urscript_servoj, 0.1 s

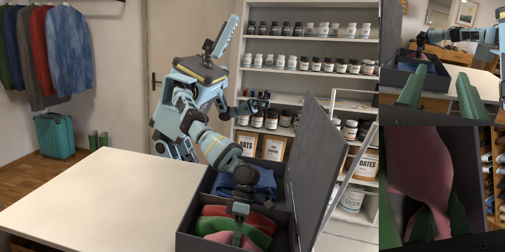R joints 103 59 -104 35 -106 59 -19, 514 -783 874, 6 -52 -85, 11 -84 53, 17. L joints 28 31 6 116 -50 79 -61, 382 196 1063, -2 -99 16, -100 2 0, 40. Torso joints 440. Base. Camera 610 -1385 1467, -38 86 -35, 91 42 4
servoj([1.7904, 1.0230, -1.8104, 0.6110, -1.8489, 1.0326, -0.3359]) # right
rq_move(215) # right
servoj([0.4908, 0.5497, 0.1133, 2.0182, -0.8793, 1.3711, -1.0574]) # left
rq_move(162) # left
set_torso([0.440])
set_base([0.000, 0.000, 0.0000])

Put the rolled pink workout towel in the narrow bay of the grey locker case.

servoj([1.7788, 1.0177, -1.8053, 0.6025, -1.8380, 1.0287, -0.3409]) # right
rq_move(224) # right
set_base([0.000, 0.000, -0.0002])
